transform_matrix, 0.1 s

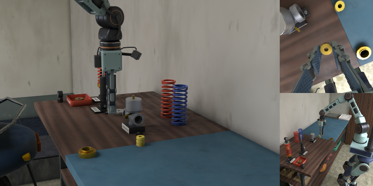R 525 -69 117, 1 0 -100, -20 -98 -1, 27. Base. Camera 173 -1177 441, 37 90 -24, 93 -37 1
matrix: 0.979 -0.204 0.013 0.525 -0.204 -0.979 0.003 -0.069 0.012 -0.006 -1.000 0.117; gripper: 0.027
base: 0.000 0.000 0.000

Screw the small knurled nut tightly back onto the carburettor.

matrix: 0.992 -0.122 0.012 0.562 -0.122 -0.993 0.003 -0.044 0.011 -0.005 -1.000 0.147; gripper: 0.000
